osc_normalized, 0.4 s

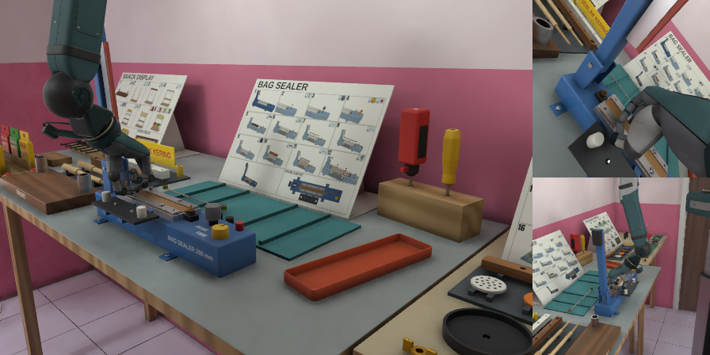R 376 -252 870, -1 -7 -100, 81 -58 3, 0, tips 18 36 106, 19 55 108, 6 44 70. Base. Camera -499 -458 1138, 96 -5 -26, -6 -100 -1

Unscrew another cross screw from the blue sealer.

[0.000, 0.000, 0.000, 0.000, 0.000, 0.000, 1.00, -0.008, 0.011, -0.002, 0.010, -0.011, 0.000, 0.000, 0.000, 0.000, 0.000, 0.000, 0.000]
